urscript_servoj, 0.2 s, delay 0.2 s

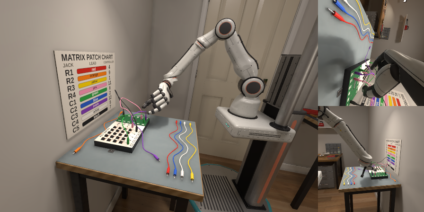R joints 16 30 114 -79 -78 -7, 652 74 102, 76 36 -54, -43 90 0, 45, tips 22 20 176, 22 112 177, 9 62 105, -14 57 93, -31 55 84. Torso joints 516. Base. Camera 587 861 413, 0 -94 -34, -100 -3 9
servoj([0.2837, 0.5195, 1.9911, -1.3787, -1.3616, -0.1225])
rq_move(170)
set_thumb([0.022, 0.020, 0.176])
set_index([0.022, 0.112, 0.177])
set_middle([0.009, 0.062, 0.105])
set_ring([-0.014, 0.057, 0.093])
set_little([-0.031, 0.055, 0.084])
set_torso([0.516])
set_base([0.000, 0.000, 0.0000])

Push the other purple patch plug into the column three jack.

servoj([0.2826, 0.2992, 1.9914, -1.7238, -1.3750, 0.4199])
rq_move(168)
set_thumb([0.022, 0.020, 0.177])
set_index([0.021, 0.113, 0.178])
set_ring([-0.014, 0.058, 0.093])
set_little([-0.030, 0.055, 0.085])
